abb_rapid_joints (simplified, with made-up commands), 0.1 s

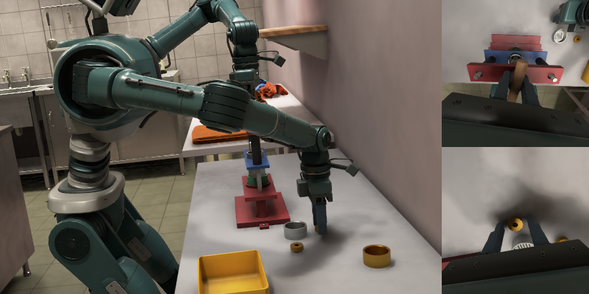R joints 79 32 -106 79 -96 66 -130, 511 -183 20, 0 -1 -100, 0 -100 1, 46. L joints 121 12 -112 103 -61 72 -112, 382 -3 266, -1 0 -100, -20 -98 0, 22. Torso joints 394. Base. Camera 320 -1334 496, -2 97 -22, 99 -1 -11
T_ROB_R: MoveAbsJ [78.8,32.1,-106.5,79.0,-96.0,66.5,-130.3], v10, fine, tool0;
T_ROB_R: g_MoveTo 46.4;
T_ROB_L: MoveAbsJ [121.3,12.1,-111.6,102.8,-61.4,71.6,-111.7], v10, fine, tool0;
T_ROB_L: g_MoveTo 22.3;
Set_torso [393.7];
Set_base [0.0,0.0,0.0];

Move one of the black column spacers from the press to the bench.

T_ROB_R: MoveAbsJ [81.8,33.7,-105.5,82.2,-94.8,69.4,-129.5], v150, fine, tool0;
T_ROB_L: MoveAbsJ [123.2,12.8,-109.1,101.2,-59.0,75.1,-112.9], v150, fine, tool0;
T_ROB_L: g_MoveTo 0.0;
Set_base [0.0,-0.2,0.0];
